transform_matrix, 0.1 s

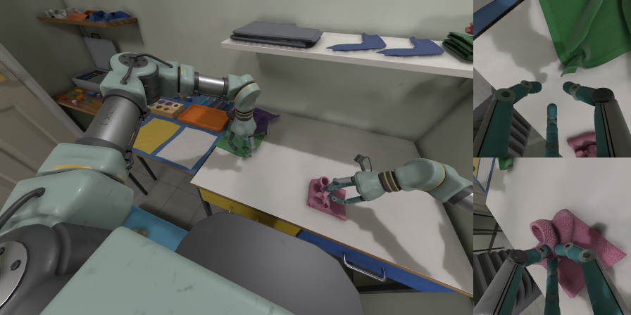R 499 -180 807, 1 65 -76, -1 -76 -65, 7, tips 0 -9 147, 10 7 146, -11 7 145. L 544 181 859, 0 0 -100, 100 -1 0, 40, tips 0 28 147, 24 -14 147, -24 -14 147. Base. Head 22 48. Camera 99 28 1319, 62 25 -75, 37 -93 0
right matrix: 1.000 -0.005 0.007 0.499 -0.008 -0.757 0.653 -0.180 0.002 -0.653 -0.757 0.807; gripper: 0.007; thumb: 0.000 -0.009 0.147; index: 0.010 0.007 0.146; middle: -0.011 0.007 0.145
left matrix: 0.006 1.000 0.002 0.544 1.000 -0.006 0.001 0.181 0.001 0.002 -1.000 0.859; gripper: 0.040; thumb: 0.000 0.028 0.147; index: 0.024 -0.014 0.147; middle: -0.024 -0.014 0.147
base: 0.000 0.000 0.000
head: 0.383 0.837

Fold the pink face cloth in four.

right matrix: 1.000 0.000 0.004 0.499 -0.003 -0.744 0.668 -0.182 0.004 -0.668 -0.744 0.806; gripper: 0.014; thumb: 0.000 0.013 0.132; index: -0.015 -0.008 0.127; middle: 0.014 -0.008 0.127
left matrix: 0.007 1.000 0.002 0.544 1.000 -0.007 0.001 0.181 0.001 0.002 -1.000 0.859; index: 0.025 -0.014 0.147; middle: -0.024 -0.014 0.146
head: 0.381 0.838
